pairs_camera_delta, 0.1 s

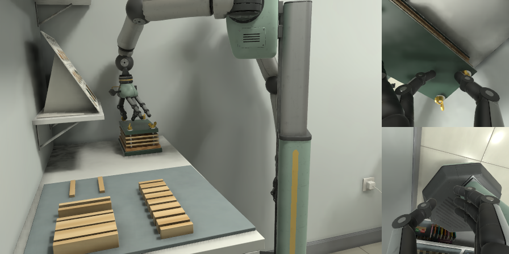R 444 379 1648, 2 98 21, 56 16 -81, 31, tips 0 -25 145, 23 23 146, 0 24 147, -23 23 146. L -271 -45 1465, 4 98 21, -79 -10 61, 33, tips 0 26 145, 23 -103 129, 0 -25 146, -23 -103 129. Base. Camera 1236, -3 -98 -21

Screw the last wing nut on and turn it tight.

R: position x=-1 y=+0 z=+0 rotation rx=-0.1 ry=+0.0 rz=+0.0 grip=-1 thumb thumb_x=+0 thumb_y=+0 thumb_z=+0 index index_x=+0 index_y=+0 index_z=+1 middle middle_x=+0 middle_y=-1 middle_z=+0 ring ring_x=+0 ring_y=+0 ring_z=+0 | L: position x=-22 y=+1 z=+2 rotation rx=-0.2 ry=-0.6 rz=-0.1 grip=-1 thumb thumb_x=+0 thumb_y=-1 thumb_z=+0 index index_x=+0 index_y=+1 index_z=+1 middle middle_x=+0 middle_y=+0 middle_z=+0 ring ring_x=+0 ring_y=+0 ring_z=+0 | base forward=+0 left=+0 turn_left=+0.0
